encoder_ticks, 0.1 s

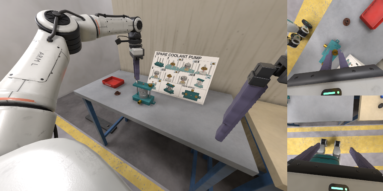R joints 125 24 -80 103 -52 104 -93, 318 -61 243, 0 0 -100, 0 -100 0, 128. L joints -48 139 40 55 126 -93 147, 542 439 163, 0 0 -100, 57 82 0, 23. Torso joints 280. Base. Camera 138 56 406, 64 52 -57, 63 -78 0
3473,2317,1139,3215,1456,3234,988,128,1500,3635,2505,2678,3479,994,3722,23,280,0,0,2048

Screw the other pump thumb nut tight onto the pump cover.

3472,2317,1139,3215,1456,3234,988,128,1498,3636,2505,2677,3479,995,3722,14,280,0,0,2048
